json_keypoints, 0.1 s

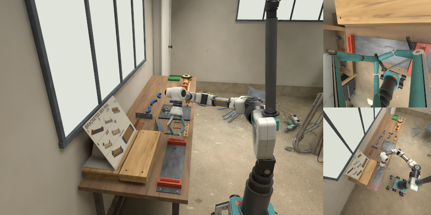R 572 -2 128, 6 48 -87, -41 -78 -46, 1, tips 0 -6 164, 10 5 165, -4 0 165. Base. Camera 432 1161 907, 16 -89 -43, -98 -18 0
{"arm": {"points": [564.8, -59.4, 233.3, 576.5, 6.9, 133.3, 567.6, -10.0, 123.4], "thumb": [0.0, -6.4, 164.0], "index": [9.5, 4.8, 165.2], "middle": [-4.4, -0.1, 165.1]}, "base": [0.0, 0.0, 0.000]}

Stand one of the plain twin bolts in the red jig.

{"arm": {"points": [552.3, -18.0, 230.3, 563.3, 64.8, 142.8, 556.1, 41.9, 125.3], "thumb": [0.0, 5.7, 155.9], "index": [-9.5, -5.5, 153.5], "middle": [14.0, -7.7, 153.0]}, "base": [0.0, -0.1, 0.000]}
